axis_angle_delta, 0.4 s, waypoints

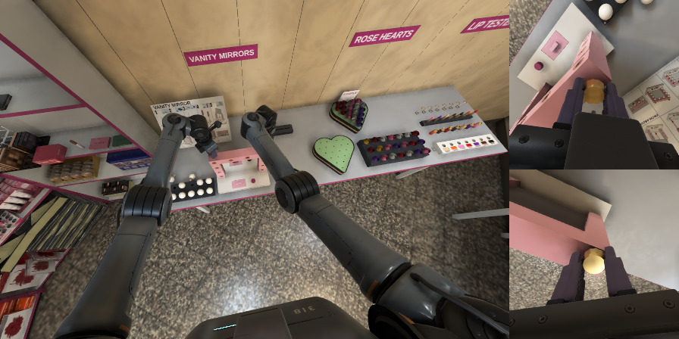R 623 -123 303, 0 0 -100, 55 -84 0, 29. L 623 127 303, 0 0 -100, 83 56 0, 28. Base. Head -10 68. Camera 216 -10 1029, 37 -6 -93, -17 -98 0

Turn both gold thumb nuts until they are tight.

right position: -0.1 -0.1 0.1; rotation: -0.01 0.00 -1.00 2.1; gripper: 4.4
left rotation: 0.00 -0.01 -1.00 2.3; gripper: 4.1
base: 0.0 0.0 0.0
head: 0.1 0.0
